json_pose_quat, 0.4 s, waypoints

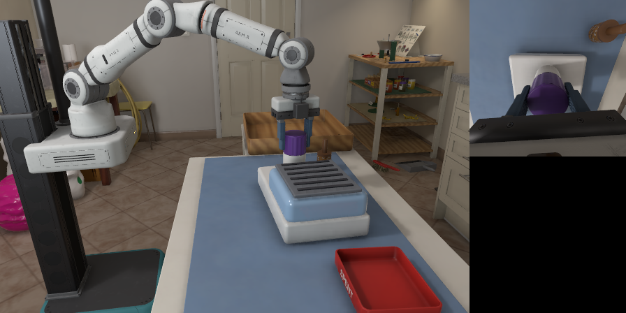R 658 -384 136, 0 1 -100, 99 11 0, 57. Base. Camera 417 -1227 444, 9 93 -37, 99 -12 -4
{"arm": {"position": [0.658, -0.384, 0.136], "rotation": [0.002, -0.667, -0.745, -0.003], "gripper": 0.057}, "base": [0.000, 0.000, 0.000]}

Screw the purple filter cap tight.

{"arm": {"position": [0.660, -0.386, 0.136], "rotation": [0.004, -0.921, -0.389, 0.002], "gripper": 0.044}}
